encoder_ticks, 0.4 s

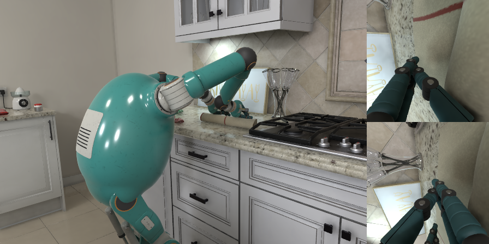R joints 134 47 -125 114 -161 65 130, 645 -83 973, 93 7 -36, -36 -3 -93, 0, tips 0 19 145, 12 16 157, -12 17 157. L joints 111 51 -87 108 -135 77 -84, 620 78 939, 73 4 -68, -68 -3 -74, 0, tips 0 -27 140, 12 -27 158, -12 -27 158. Torso joints 421. Base. Camera -585 -1148 1242, 58 79 -19, 80 -60 -3
3567,2582,626,3347,220,2791,3528,0,0,19,145,12,16,157,-12,17,157,3308,2624,1056,3281,510,2924,1089,0,0,-27,140,12,-27,158,-12,-27,158,421,0,0,2048

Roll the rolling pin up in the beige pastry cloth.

3559,2578,630,3324,216,2777,3522,0,0,35,134,12,11,156,-12,11,156,3305,2621,1055,3260,506,2909,1078,0,0,-59,105,12,-16,156,-12,-15,157,421,0,0,2048
